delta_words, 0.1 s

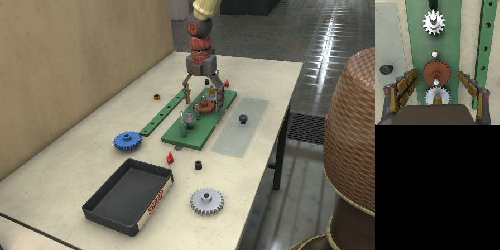R 17 525 929, 0 100 0, -91 0 42, 109. Base. Camera 571, -4 55 83, 100 8 0

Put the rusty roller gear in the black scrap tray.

R down 1 away 1 tipaway 0 close 39 B500500500
